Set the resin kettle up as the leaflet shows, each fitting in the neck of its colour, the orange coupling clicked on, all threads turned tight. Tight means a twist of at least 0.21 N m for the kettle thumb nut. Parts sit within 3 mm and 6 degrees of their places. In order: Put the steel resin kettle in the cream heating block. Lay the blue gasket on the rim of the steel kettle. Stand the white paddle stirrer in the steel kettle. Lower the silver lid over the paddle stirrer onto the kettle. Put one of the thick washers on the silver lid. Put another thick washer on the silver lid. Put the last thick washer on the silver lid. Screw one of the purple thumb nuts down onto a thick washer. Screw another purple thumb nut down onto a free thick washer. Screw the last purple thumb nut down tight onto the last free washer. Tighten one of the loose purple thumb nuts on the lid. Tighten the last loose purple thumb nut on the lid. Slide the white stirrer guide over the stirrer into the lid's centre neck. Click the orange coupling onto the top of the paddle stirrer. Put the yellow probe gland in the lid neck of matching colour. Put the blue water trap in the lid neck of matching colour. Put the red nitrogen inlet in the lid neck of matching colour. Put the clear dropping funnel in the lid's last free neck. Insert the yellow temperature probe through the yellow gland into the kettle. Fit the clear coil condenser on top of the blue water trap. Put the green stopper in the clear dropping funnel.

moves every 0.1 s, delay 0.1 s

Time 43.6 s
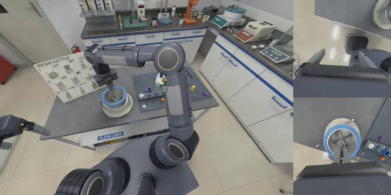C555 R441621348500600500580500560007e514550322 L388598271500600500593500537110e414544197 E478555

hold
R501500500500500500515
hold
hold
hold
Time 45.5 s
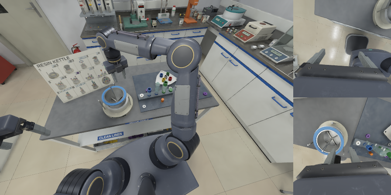C555 R461610361500600500585500553043e527546320 L388598271500600500593500537110e414544197 E478555

R544518529500505500500
R545518530500505500500
R544518529500505500500e521505506
R545518529500506500500e519506507
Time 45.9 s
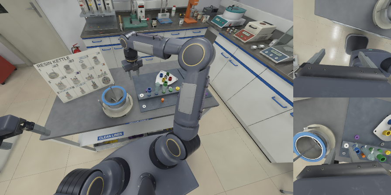C555 R480619374500600500589500546043e537547322 L388598271500600500593500537110e414544197 E478555

R544518529501505500500e516506507
R543518529501505500500
R544519529500505500500
R544518529500505500500
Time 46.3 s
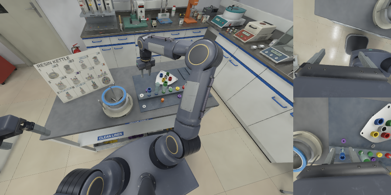C555 R498627387499600500592501539043e543550325 L388598271500600500593500537110e414544197 E478555

R545518530500505499500
R543518529501505500500
R544518530501506500500
R544518529500506500500
